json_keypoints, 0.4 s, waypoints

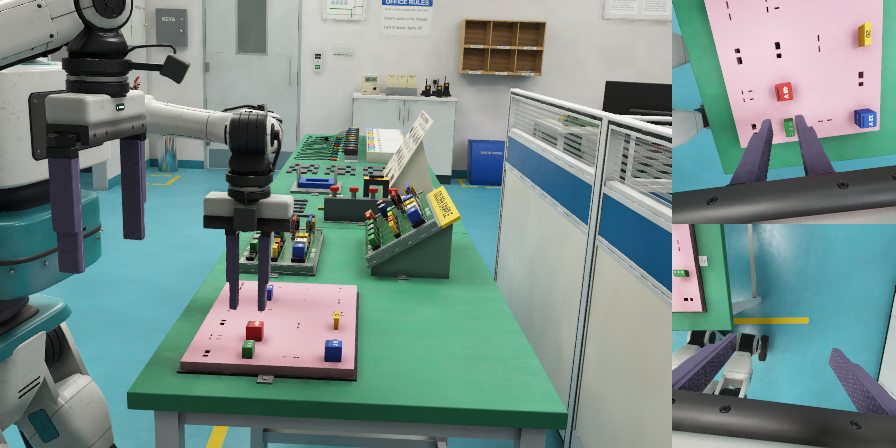R 360 -301 1061, 0 0 -100, 0 -100 0, 128. L 430 0 896, -1 1 -100, 99 15 -1, 32. Base. Camera 753 -1013 1280, -18 96 -24, 98 19 3
{"right": {"points": [359.9, -300.8, 1180.9, 359.9, -226.9, 1060.9, 359.9, -374.9, 1061.0]}, "left": {"points": [430.6, -0.8, 1016.4, 455.0, 4.0, 896.2, 404.0, -3.9, 896.6]}, "base": [0.0, 0.0, 0.000]}

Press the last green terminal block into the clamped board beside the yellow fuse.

{"right": {"points": [360.0, -300.8, 1180.8, 360.0, -226.7, 1060.8, 360.0, -374.7, 1060.8]}, "left": {"points": [437.9, -26.3, 987.3, 463.2, -22.7, 867.3, 412.2, -30.5, 867.4]}}
